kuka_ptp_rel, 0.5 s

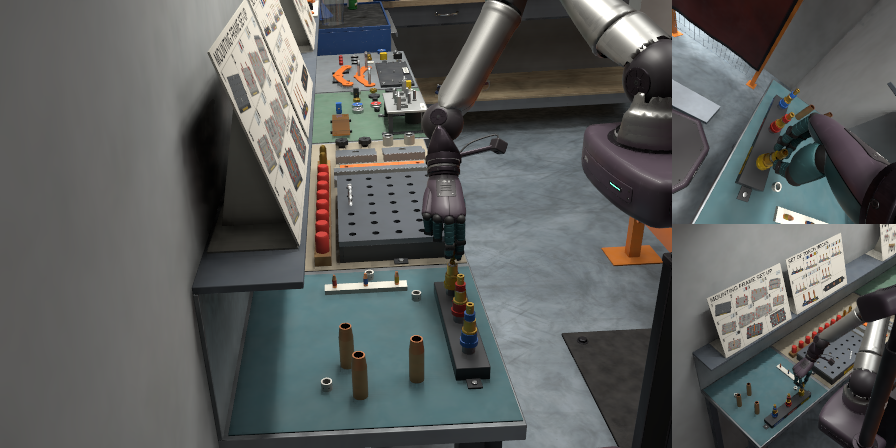R joints 66 62 45 116 -12 30 -104, 382 -51 118, 0 0 -100, 16 99 0, 8, tips 15 33 124, 24 58 126, 6 55 125, -10 43 56, -22 42 51. Torso joints 878. Base. Camera 650 1075 753, -5 -89 -45, -100 8 -6

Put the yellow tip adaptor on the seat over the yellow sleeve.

PTP_REL {A1 0.16, A2 1.79, A3 0.46, A4 -2.65, A5 1.03, A6 3.99, A7 -0.08}
GRIP(0.0)
